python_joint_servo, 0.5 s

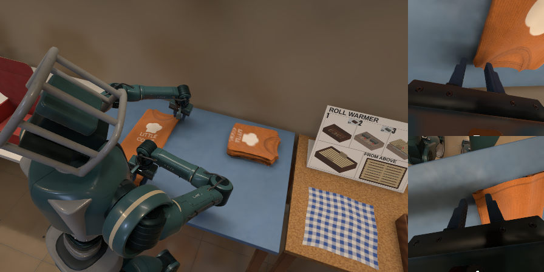R joints 63 9 -91 114 -109 83 -100, 235 79 843, -18 20 -96, -37 89 25, 36. L joints 81 17 -97 46 -107 79 -126, 638 235 842, 12 28 -95, -37 90 22, 36. Torso joints 386. Base. Camera -97 -515 1808, 54 42 -73, 65 -76 4
right.servo_j([1.101, 0.155, -1.582, 1.986, -1.901, 1.440, -1.738])
right.gripper.move(0.036)
left.servo_j([1.410, 0.301, -1.700, 0.799, -1.868, 1.377, -2.205])
left.gripper.move(0.036)
torso.move(0.386)
base.move(0.000, 0.000, 0.000)

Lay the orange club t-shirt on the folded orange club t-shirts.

right.servo_j([1.137, 0.182, -1.532, 2.033, -1.863, 1.484, -1.643])
right.gripper.move(0.040)
left.servo_j([1.447, 0.357, -1.662, 0.882, -1.831, 1.416, -2.109])
left.gripper.move(0.039)
